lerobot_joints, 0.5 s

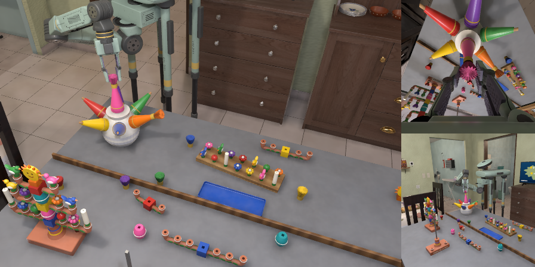R joints 19 109 -55 104 -69 104 -145, 567 291 324, 13 23 -96, -87 50 0, 32. Torso joints 609. Base. Camera 1292 1284 1085, -60 -45 -66, -63 78 3
{"j1.pos": 19.2, "j2.pos": 109.3, "j3.pos": -55.2, "j4.pos": 104.0, "j5.pos": -69.3, "j6.pos": 103.8, "j7.pos": -145.1, "grip.pos": 26, "t1.pos": 609.4, "forward.pos": 0.0, "left.pos": 0.0, "turn_left.pos": 0.0}

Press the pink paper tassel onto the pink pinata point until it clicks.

{"j1.pos": 19.3, "j2.pos": 109.1, "j3.pos": -55.4, "j4.pos": 104.2, "j5.pos": -69.4, "j6.pos": 103.6, "j7.pos": -145.1, "grip.pos": 22, "t1.pos": 609.2, "forward.pos": 0.0, "left.pos": -0.1, "turn_left.pos": 0.0}
